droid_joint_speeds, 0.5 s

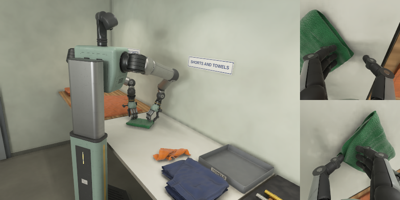R joints 74 30 -109 69 -64 16 -12, 497 -196 37, -28 21 -94, -73 58 35, 29, tips 0 -24 145, 23 23 146, 0 23 146, -23 23 146. L joints 69 9 -102 75 -68 -14 30, 485 -3 37, -2 -5 -100, 57 82 -5, 67, tips 0 43 145, 23 -42 147, 0 -41 146, -23 -42 147. Torso joints 864. Base. Camera -1009 -755 722, 89 35 -30, 37 -93 5

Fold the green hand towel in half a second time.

[0.01, -0.12, -0.04, -0.31, -0.12, 0.36, -0.21, 0.77, 0.000, 0.000, 0.000, 0.000, 0.000, 0.000, 0.000, 0.000, 0.000, 0.000, 0.000, 0.000, 0.00, 0.00, 0.00, 0.00, 0.00, 0.00, 0.00, 0.47, 0.000, 0.000, 0.000, 0.000, 0.000, 0.000, 0.000, 0.000, 0.000, 0.000, 0.000, 0.000, 0.000, 0.000, 0.000, 0.000]
